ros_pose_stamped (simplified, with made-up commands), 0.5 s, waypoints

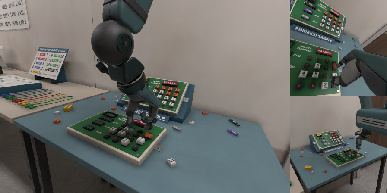R 367 -52 72, -4 17 -99, 90 -43 -11, 21, tips 15 22 124, 15 72 126, 7 44 74. Base. Camera 63 -249 272, 82 50 -29, 53 -85 5
pose: {position: {x: 0.3668, y: -0.0521, z: 0.0725}, orientation: {x: -0.845, y: -0.528, z: -0.027, w: 0.081}}
gripper: {position: 0.0209}
thumb: {thumb_x: 0.0150, thumb_y: 0.0220, thumb_z: 0.1245}
index: {index_x: 0.0153, index_y: 0.0719, index_z: 0.1256}
middle: {middle_x: 0.0065, middle_y: 0.0440, middle_z: 0.0738}
base: {forward: 0.0000, left: 0.0000, turn_left: 0.000}

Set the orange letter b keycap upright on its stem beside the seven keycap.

pose: {position: {x: 0.3775, y: -0.0439, z: 0.0635}, orientation: {x: -0.810, y: -0.572, z: 0.046, w: 0.118}}
gripper: {position: 0.0207}
thumb: {thumb_x: 0.0152, thumb_y: 0.0219, thumb_z: 0.1247}
index: {index_x: 0.0152, index_y: 0.0724, index_z: 0.1256}
middle: {middle_x: 0.0064, middle_y: 0.0437, middle_z: 0.0732}
